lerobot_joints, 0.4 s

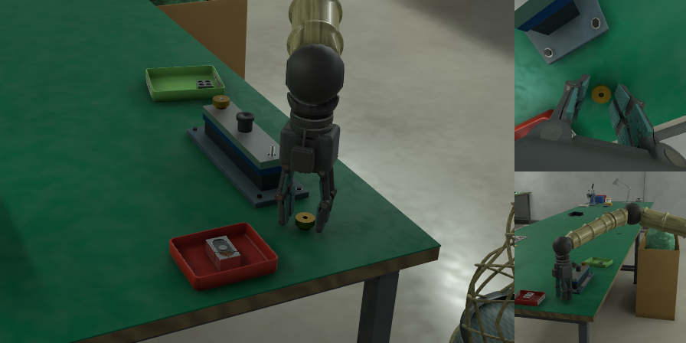R joints 102 5 74 83 104 77 15, 739 211 28, 0 1 -100, -86 50 1, 45. Torso joints 461. Base. Camera 1086 1313 716, -21 -86 -47, -98 21 4
{"j1.pos": 101.8, "j2.pos": 5.3, "j3.pos": 74.4, "j4.pos": 83.3, "j5.pos": 104.0, "j6.pos": 77.2, "j7.pos": 15.0, "grip.pos": 40, "t1.pos": 460.8, "forward.pos": 0.0, "left.pos": 0.0, "turn_left.pos": 0.0}

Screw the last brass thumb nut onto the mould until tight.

{"j1.pos": 101.6, "j2.pos": 5.3, "j3.pos": 74.2, "j4.pos": 83.4, "j5.pos": 103.7, "j6.pos": 76.8, "j7.pos": 15.1, "grip.pos": 40, "t1.pos": 460.8, "forward.pos": 0.1, "left.pos": 0.0, "turn_left.pos": 0.0}
